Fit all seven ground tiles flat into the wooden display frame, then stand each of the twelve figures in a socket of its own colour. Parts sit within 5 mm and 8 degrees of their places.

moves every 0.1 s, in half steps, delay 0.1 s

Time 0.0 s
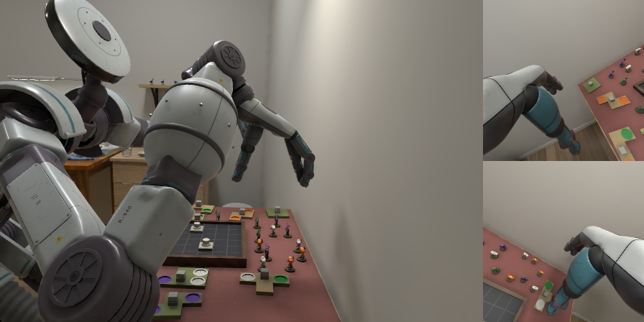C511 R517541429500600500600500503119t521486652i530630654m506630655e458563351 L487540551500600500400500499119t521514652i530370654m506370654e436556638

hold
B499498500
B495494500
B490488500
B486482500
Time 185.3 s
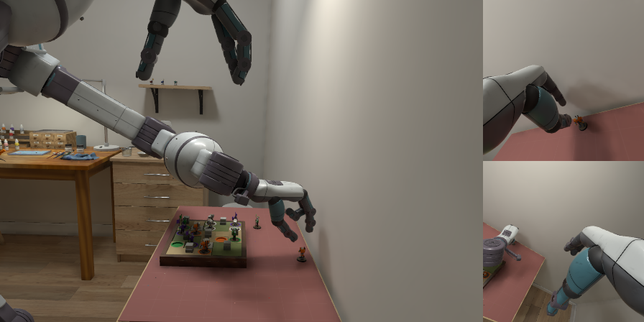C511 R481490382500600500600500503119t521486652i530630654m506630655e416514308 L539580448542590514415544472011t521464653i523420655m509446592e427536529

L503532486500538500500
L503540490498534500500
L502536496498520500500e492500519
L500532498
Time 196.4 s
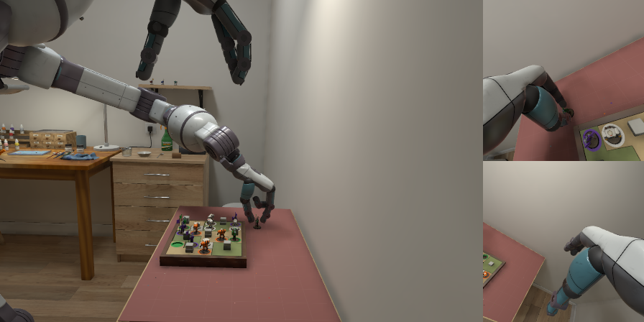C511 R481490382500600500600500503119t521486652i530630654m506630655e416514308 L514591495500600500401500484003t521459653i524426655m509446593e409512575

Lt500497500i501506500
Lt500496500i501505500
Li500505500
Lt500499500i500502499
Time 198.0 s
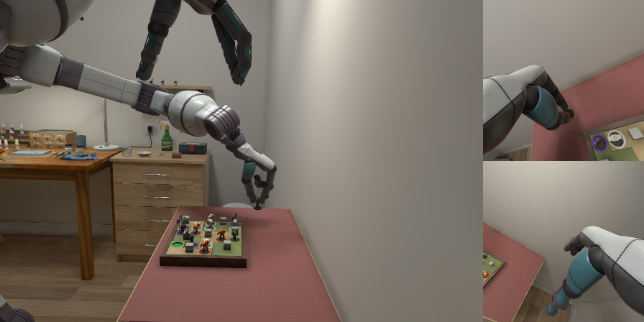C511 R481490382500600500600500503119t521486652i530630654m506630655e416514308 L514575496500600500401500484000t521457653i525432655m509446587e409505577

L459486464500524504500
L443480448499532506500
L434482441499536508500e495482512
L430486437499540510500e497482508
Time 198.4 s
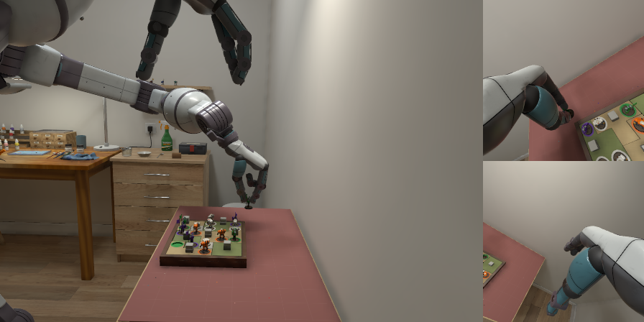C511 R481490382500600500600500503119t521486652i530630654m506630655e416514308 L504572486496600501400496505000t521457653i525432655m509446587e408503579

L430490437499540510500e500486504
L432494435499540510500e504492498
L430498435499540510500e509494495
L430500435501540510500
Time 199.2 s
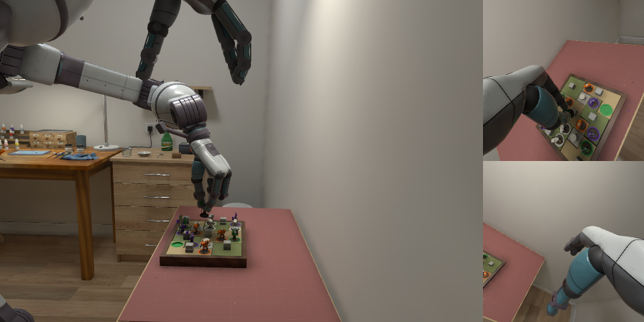C511 R481490382500600500600500503119t521486652i530630654m506630655e416514308 L475571460486599508419484557000t521457653i525432655m509446587e412502575

L432510437503540508500
L443518446503532506500
L458534462503524506500
L478542480
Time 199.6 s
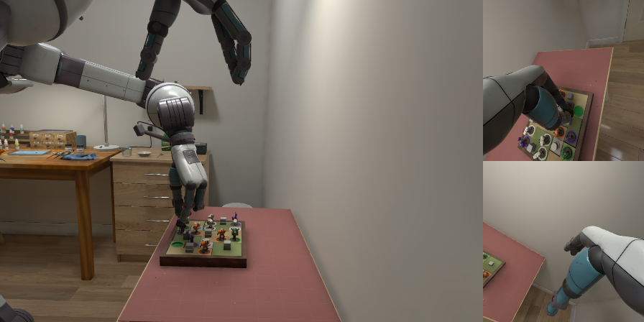C511 R481490382500600500600500503119t521486652i530630654m506630655e416514308 L463575449485598515435479573000t522457653i525432655m509446587e417503569

L495542493500504502500
L500534500
L500524502
L500512502
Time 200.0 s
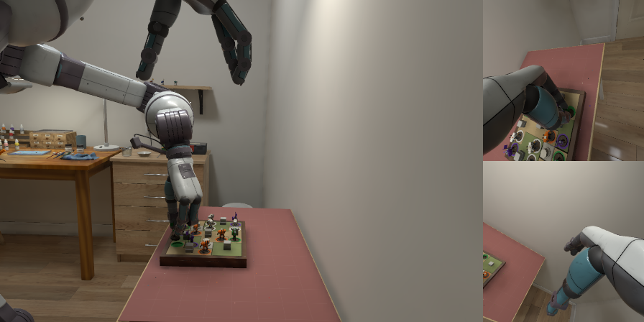C511 R481490382500600500600500503119t521486652i530630654m506630655e416514308 L462582448484598515437479575000t522457653i525432655m509446587e417507568

L500504500
hold
hold
L504506496502500500500
L507510491506500501500
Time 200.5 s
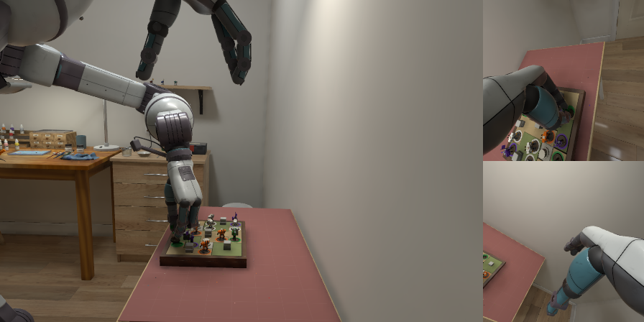C511 R481490382500600500600500503119t521486652i530630654m506630655e416514308 L462583448484598515437478574000t522457653i525432655m509446587e417507568

L509512489
L509510491500500500500
L504508498493498493500
L495504506485498484500e471506533
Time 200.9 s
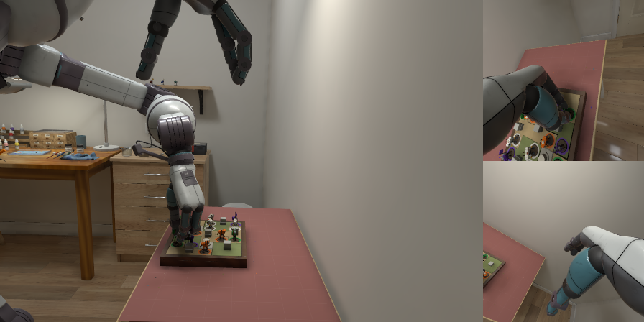C511 R481490382500600500600500503119t521486652i530630654m506630655e416514308 L464585446485598515436479574000t522457653i525432655m509446587e418509566

L489502511480500480500
L487502511482502482500i500502500
L493502507489500489500t500499500i500501500
Lt500501500i500500499
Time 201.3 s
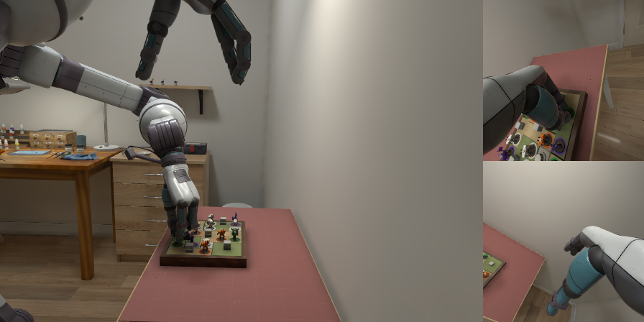C511 R481490382500600500600500503119t521486652i530630654m506630655e416514308 L463585447497600505435494576000t522457653i524431655m509446587e411511573

Li500499499
Lt500501500
Lt500501500i500498500
Lt500504500i499497501
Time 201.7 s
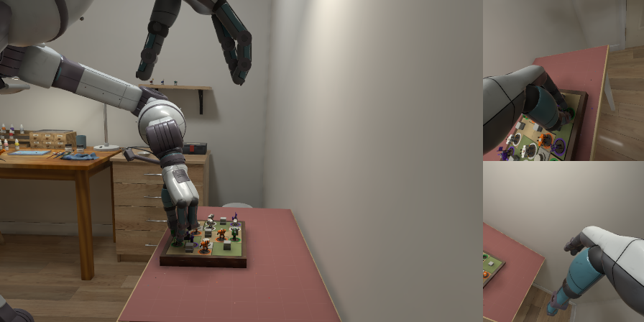C511 R481490382500600500600500503119t521486652i530630654m506630655e416514308 L463585447497600504435495576000t521459653i525430654m509446587e411511573

Lt500506500i499492500m500500502
Lt500505500i499492500m500500504
Lt500502500m500500503
Lt500499500m500500503
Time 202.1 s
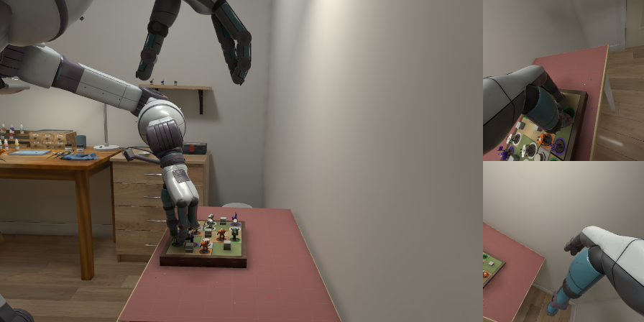C511 R481490382500600500600500503119t521486652i530630654m506630655e416514308 L463585447497600504435495576009t521464653i524422654m509446590e411511574

Lm499500502
L500498500m499500502
L500496500
L500492500m500500501
L500478500
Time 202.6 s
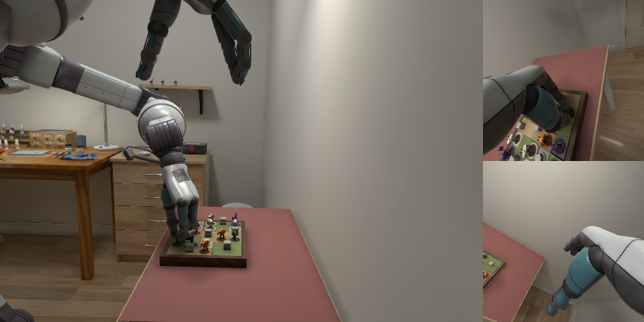C511 R481490382500600500600500503119t521486652i530630654m506630655e416514308 L463584447497600504435495576009t521463653i523422655m508446592e411511574

L500462502
L507452507
L515456512
L515472510
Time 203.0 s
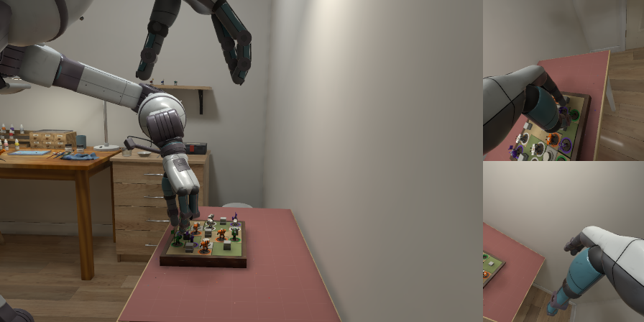C511 R481490382500600500600500503119t521486652i530630654m506630655e416514308 L464576449498600504435495576008t521463653i523421655m508446593e411507575

hold
L500500502
hold
hold
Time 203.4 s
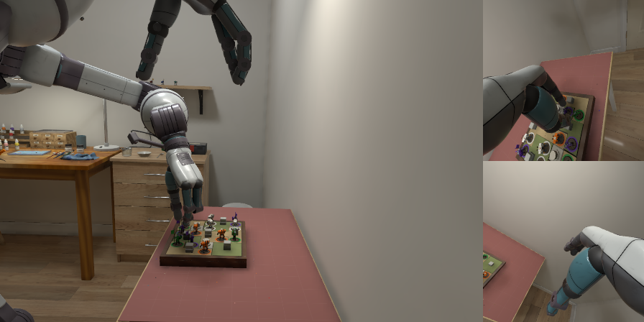C511 R481490382500600500600500503119t521486652i530630654m506630655e416514308 L465575449497600504435495576008t521463653i523421655m508446593e411506576

hold
L500478500
L506454503498500500500t500503500i499497500
L534446522t500506500i499493500e499462514
L562456544496500500500t500509500i499490500
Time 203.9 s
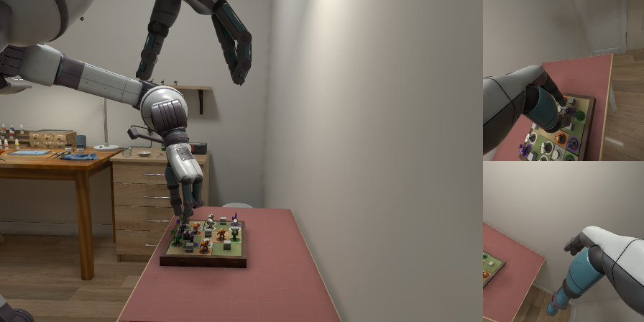C511 R481490382500600500600500503119t521486652i530630654m506630655e416514308 L466569450497600504435496576010t521464653i523420655m508446593e411502577

L579460556496502498500t500511500i499489500
L583462559496502498500t500512500i498489500
L583460557496500498500i499492500
L581462554496500498500e497474510
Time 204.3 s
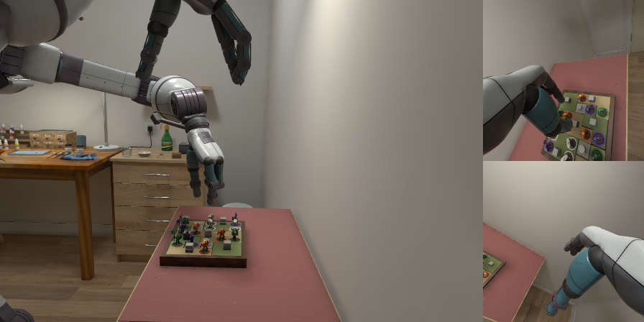C511 R481490382500600500600500503119t521486652i530630654m506630655e416514308 L482561461499600501435498576030t521477653i522407655m508446593e408496581

L566468545
L549476535498500498500
L526488519
hold
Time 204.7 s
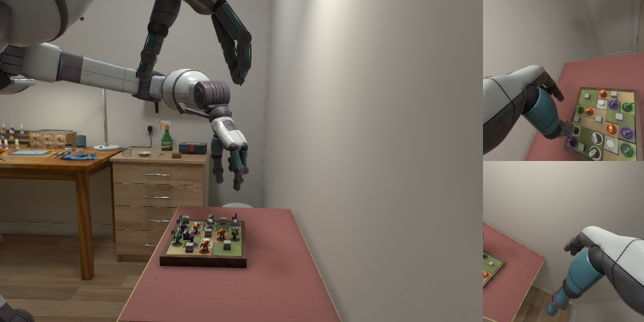C511 R481490382500600500600500503119t521486652i530630654m506630655e416514308 L494555470500600499436500576034t521480653i522404655m508446593e408493581

hold
hold
L500500500
hold
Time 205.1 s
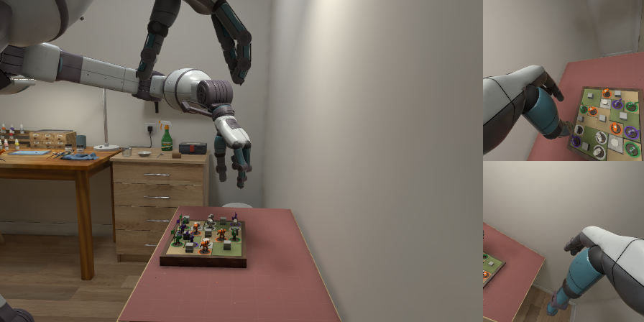C511 R481490382500600500600500503119t521486652i530630654m506630655e416514308 L494555470500600500435501576034t521480653i522404655m508446593e408493581

hold
hold
hold
hold
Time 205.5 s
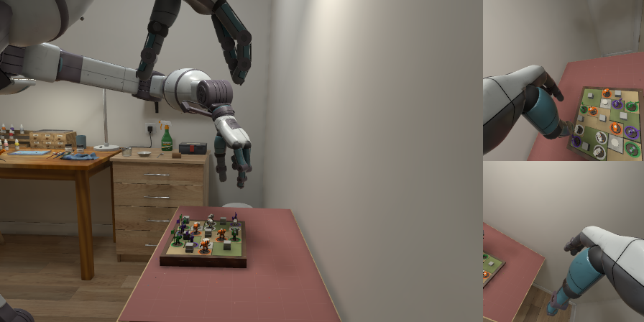C511 R481490382500600500600500503119t521486652i530630654m506630655e416514308 L494555470500600500435501576034t521480653i522404655m508446593e408493581

hold
hold
hold
hold
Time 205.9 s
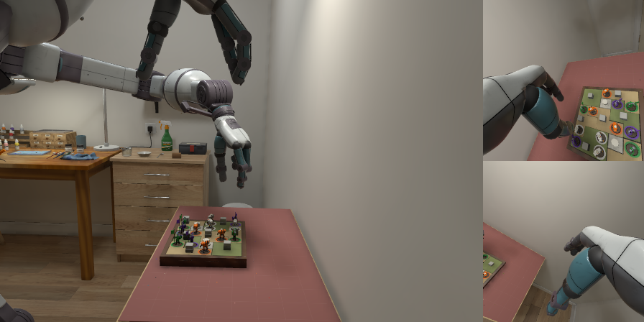C511 R481490382500600500600500503119t521486652i530630654m506630655e416514308 L494555470500600500435501576034t521480653i522404655m508446593e408493581

done
